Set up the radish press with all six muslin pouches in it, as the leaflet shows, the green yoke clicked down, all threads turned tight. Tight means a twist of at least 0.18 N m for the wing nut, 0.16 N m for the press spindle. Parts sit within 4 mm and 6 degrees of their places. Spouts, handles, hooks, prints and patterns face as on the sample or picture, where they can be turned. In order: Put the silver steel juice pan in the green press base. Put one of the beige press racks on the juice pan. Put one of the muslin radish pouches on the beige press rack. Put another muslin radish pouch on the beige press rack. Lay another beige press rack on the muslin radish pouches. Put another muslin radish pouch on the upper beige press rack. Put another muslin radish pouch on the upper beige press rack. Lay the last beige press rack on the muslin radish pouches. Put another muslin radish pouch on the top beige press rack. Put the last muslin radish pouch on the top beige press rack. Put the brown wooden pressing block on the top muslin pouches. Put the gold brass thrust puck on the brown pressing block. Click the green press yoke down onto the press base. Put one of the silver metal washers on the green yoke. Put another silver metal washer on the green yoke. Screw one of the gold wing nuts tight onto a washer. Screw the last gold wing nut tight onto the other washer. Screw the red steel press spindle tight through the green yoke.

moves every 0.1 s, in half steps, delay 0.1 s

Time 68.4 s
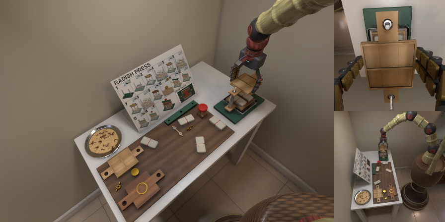C551 R582657411504600504440499580101e582522325

hold
hold
R503512497
R503530497
R503552497
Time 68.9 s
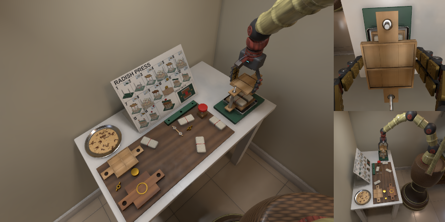C551 R582658411504600504440499580101e582522326

R501560499
R501564499
R501556499
R503542497
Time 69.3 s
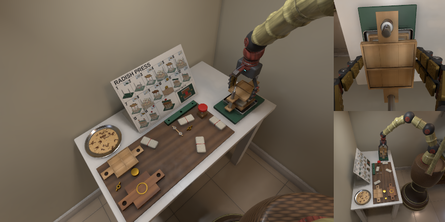C551 R582670411504600504440500580101e582529331

R503530497
R503518497
R501512499
hold
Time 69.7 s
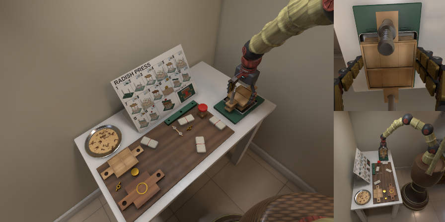C551 R582678411504600504440499580101e582534334

R501500499
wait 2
R501498499500500500513
Re500502511
hold
